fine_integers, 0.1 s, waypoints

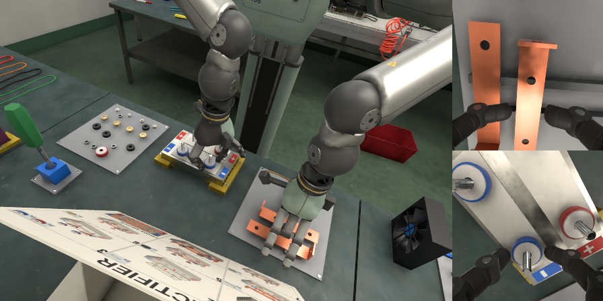R 540 39 61, -1 0 -100, -87 50 1, 34, tips 0 -27 145, 23 88 140, 0 25 147, -23 89 140. L 584 268 36, 0 -1 -100, -100 -1 0, 30, tips 0 25 129, 23 -102 129, 0 -22 131, -23 -103 129. Base. Camera 903 200 517, -66 -23 -72, -44 89 12
53953,3900,6133,15724,-27163,-113,3447,0,-2717,14484,2303,8848,13967,0,2500,14660,-2303,8862,13959,58420,26805,3605,22266,-22096,59,2957,0,2487,12932,2303,-10230,12920,0,-2240,13076,-2303,-10259,12901,0,0,0

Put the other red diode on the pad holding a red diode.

53955,3910,6688,15712,-27144,-47,3450,0,-2739,14477,2303,9840,13285,0,2493,14652,-2303,9661,13375,58427,26763,3631,22213,-22160,105,2971,0,2479,12937,2303,-10137,13004,0,-2266,13109,-2303,-10271,12945,11,38,1
